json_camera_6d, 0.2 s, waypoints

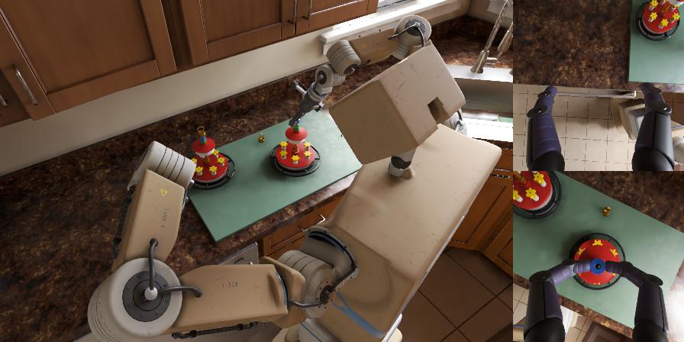R 138 -176 1187, -34 45 83, 59 -59 56, 16, tips 0 -18 130, 0 15 130. L -237 101 798, -24 36 90, 81 -44 39, 126, tips 0 75 146, 0 -74 147. Base. Camera 917, -4 -71 -70
{"right": {"position": [0.138, -0.176, 1.187], "rotation": [-0.737, -0.673, 0.063, 0.586, -0.590, 0.555], "gripper": 0.016, "thumb": [0.000, -0.018, 0.130], "index": [0.000, 0.015, 0.130]}, "left": {"position": [-0.237, 0.101, 0.798], "rotation": [-0.535, -0.823, 0.192, 0.810, -0.436, 0.391], "gripper": 0.126, "thumb": [0.000, 0.075, 0.146], "index": [0.000, -0.074, 0.147]}, "base": [0.000, 0.000, 0.000]}

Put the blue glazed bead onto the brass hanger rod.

{"right": {"position": [0.139, -0.169, 1.194], "rotation": [-0.737, -0.673, 0.063, 0.586, -0.589, 0.556], "gripper": 0.001, "thumb": [0.000, -0.012, 0.127], "index": [0.000, 0.007, 0.126]}, "left": {"position": [-0.237, 0.102, 0.798], "rotation": [-0.535, -0.823, 0.192, 0.810, -0.436, 0.391], "gripper": 0.126, "thumb": [0.000, 0.075, 0.146], "index": [0.000, -0.074, 0.147]}, "base": [0.000, 0.000, 0.000]}
